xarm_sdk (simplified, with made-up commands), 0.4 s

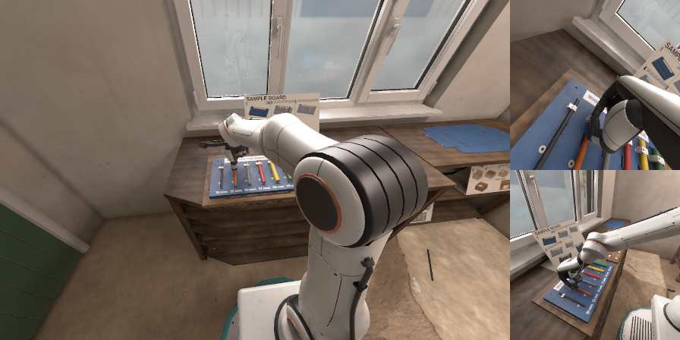R 642 171 52, 0 -1 -100, 100 0 0, 0, tips 24 56 154, 27 72 156, 9 64 89, -14 61 80, -31 59 73. Base. Head -7 42. Camera 25 147 577, 74 -9 -67, -12 -99 0
arm.set_servo_cartesian([642.4, 170.9, 52.4, -179.8, 0.4, 90.1])
arm.set_gripper_position(0)
arm.move_thumb(24.5, 56.3, 153.7)
arm.move_index(26.9, 72.5, 155.7)
arm.move_middle(9.4, 64.0, 89.2)
arm.move_ring(-14.3, 61.2, 79.9)
arm.move_little(-30.9, 59.5, 72.5)
base.move(0.0, 0.0, 0.0)
head.move(-7.0, 42.0)

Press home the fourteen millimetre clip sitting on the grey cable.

arm.set_servo_cartesian([642.9, 117.9, 55.2, -179.8, 0.4, 90.1])
arm.move_thumb(25.5, 63.3, 151.6)
arm.move_index(28.2, 68.0, 153.7)
arm.move_middle(9.3, 64.1, 89.1)
arm.move_ring(-14.7, 61.7, 79.8)
arm.move_little(-30.3, 59.5, 72.6)
base.move(0.2, 0.1, 0.0)
head.move(-7.0, 41.9)
